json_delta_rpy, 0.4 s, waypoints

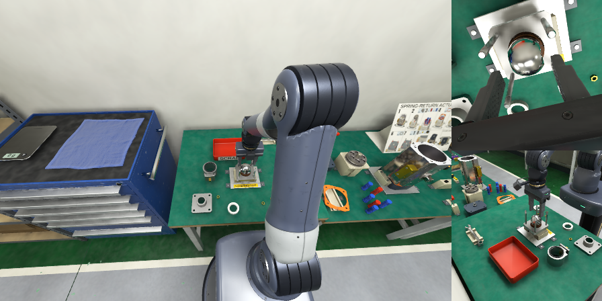R 457 29 137, 0 0 -100, 0 -100 0, 56. Base. Head -3 50. Camera 18 150 753, 64 -3 -77, -5 -100 0

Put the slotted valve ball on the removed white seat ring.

{"arm": {"position": {"x": 0.7, "y": 1.1, "z": -52.2}, "rotation": {"roll": -0.1, "pitch": 0.0, "yaw": 0.0}}, "base": {"forward": -0.2, "left": 0.1, "turn_left": 0.0}, "head": {"pan": 0.1, "tilt": -0.1}}
